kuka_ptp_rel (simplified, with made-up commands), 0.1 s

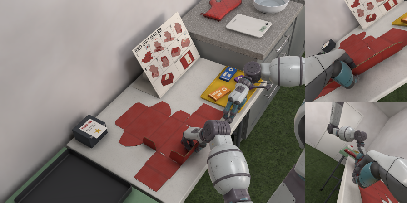R joints 17 45 -24 98 113 -61 -88, 491 -179 56, 6 53 -84, 7 84 54, 0, tips 21 51 152, 31 65 155, 6 64 154. L joints 23 23 -40 113 -1 -76 43, 552 41 22, 0 0 -100, -100 6 0, 0, tips 22 -51 149, 29 -70 152, 6 -72 152. Torso joints 539. Base. Camera 22 942 1338, 46 -55 -69, -81 -58 -8

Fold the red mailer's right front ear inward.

R: PTP_REL {A1 -1.14, A2 -1.81, A3 1.69, A4 -2.40, A5 3.14, A6 -1.59, A7 -3.39}
L: SET_index({index_x 0.2, index_y 3.0, index_z -1.1})
L: SET_middle({middle_x -0.3, middle_y 1.7, middle_z 0.5})
